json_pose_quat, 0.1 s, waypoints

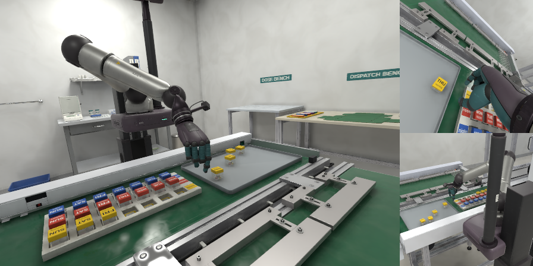R 598 -20 66, 0 0 -100, 100 -10 0, 21, tips 15 21 124, 15 72 125, 7 43 74, -10 41 66, -21 39 59. Base. Camera 1067 -345 286, -80 56 -21, 59 81 -8
{"arm": {"position": [0.598, -0.020, 0.066], "rotation": [0.000, -0.740, -0.672, -0.001], "gripper": 0.021, "thumb": [0.015, 0.021, 0.124], "index": [0.015, 0.072, 0.125], "middle": [0.007, 0.043, 0.074], "ring": [-0.010, 0.041, 0.066], "little": [-0.021, 0.039, 0.059]}, "base": [0.000, 0.000, 0.000]}

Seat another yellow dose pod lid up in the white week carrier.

{"arm": {"position": [0.597, 0.019, 0.068], "rotation": [0.000, -0.736, -0.677, -0.002], "thumb": [0.016, 0.022, 0.124], "little": [-0.021, 0.039, 0.060]}, "base": [-0.001, 0.000, 0.000]}
